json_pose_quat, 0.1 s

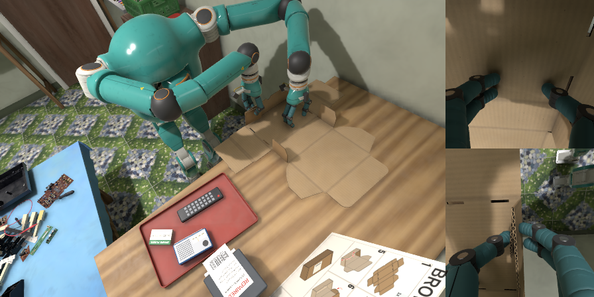R 402 184 884, 6 -1 -100, -100 3 -6, 10, tips 0 -18 145, 12 6 146, -12 12 145. L 528 302 840, 14 -2 -99, 2 100 -2, 58, tips 0 39 145, 12 -34 146, -12 -38 147. Base. Camera 883 -215 1523, -53 25 -81, 60 78 -16
{"right": {"position": [0.402, 0.184, 0.884], "rotation": [0.019, -0.696, 0.717, -0.023], "gripper": 0.010, "thumb": [0.000, -0.018, 0.145], "index": [0.012, 0.006, 0.146], "middle": [-0.012, 0.012, 0.145]}, "left": {"position": [0.528, 0.302, 0.840], "rotation": [0.071, 0.011, 0.997, -0.009], "gripper": 0.058, "thumb": [0.000, 0.039, 0.145], "index": [0.012, -0.034, 0.146], "middle": [-0.012, -0.038, 0.147]}, "base": [0.000, 0.000, 0.000]}

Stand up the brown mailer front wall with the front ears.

{"right": {"position": [0.403, 0.185, 0.884], "rotation": [0.019, -0.697, 0.717, -0.022], "gripper": 0.009, "thumb": [0.000, -0.018, 0.144], "index": [0.012, 0.003, 0.145], "middle": [-0.012, 0.014, 0.146]}, "left": {"position": [0.526, 0.302, 0.833], "rotation": [0.069, 0.012, 0.998, -0.005], "gripper": 0.064, "index": [0.012, -0.046, 0.148], "middle": [-0.012, -0.038, 0.146]}}
